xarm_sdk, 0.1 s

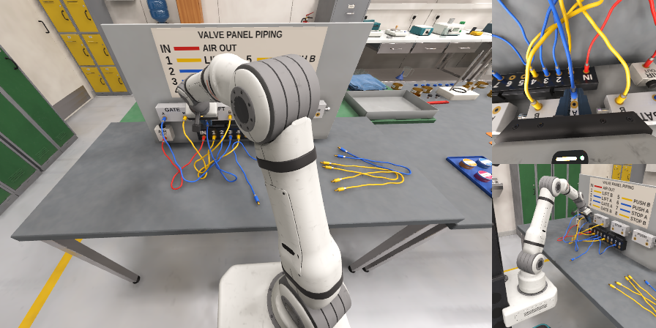R 657 269 183, 53 -1 -85, 2 100 0, 13. Base. Head -3 46. Camera 4 145 597, 70 -4 -72, -6 -100 0
arm.set_servo_cartesian([656.9, 268.9, 182.9, -179.9, 32.2, 179.0])
arm.set_gripper_position(97)
base.move(0.0, 0.0, 0.0)
head.move(-3.5, 45.8)

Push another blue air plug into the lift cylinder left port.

arm.set_servo_cartesian([669.9, 266.1, 184.6, -179.9, 32.2, 179.5])
arm.set_gripper_position(0)
base.move(0.1, 0.0, 0.0)
